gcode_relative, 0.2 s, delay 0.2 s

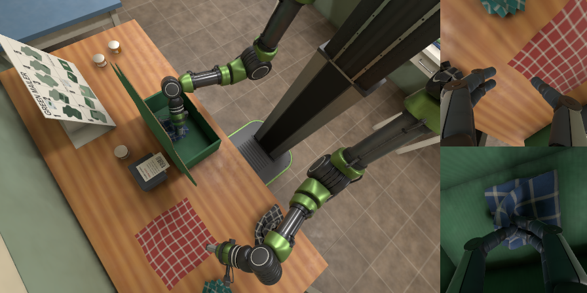R 493 -275 31, 13 0 -99, -17 -99 -2, 0, tips 0 -5 140, 12 8 145, -12 8 144. L 631 246 122, 9 0 -100, 64 -77 6, 59, tips 0 39 146, 12 -37 147, -12 -37 147. Base. Camera 646 90 934, -28 -19 -94, -79 60 12

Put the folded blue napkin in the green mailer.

T1 G91 G1 X0.2 Y0.5 Z-0.3
T1 M100 (middle) 0.0 1.0 1.0
T2 G91 G1 X0.0 Y0.0 Z0.0 A0.0 B0.0 C0.0 S59.6
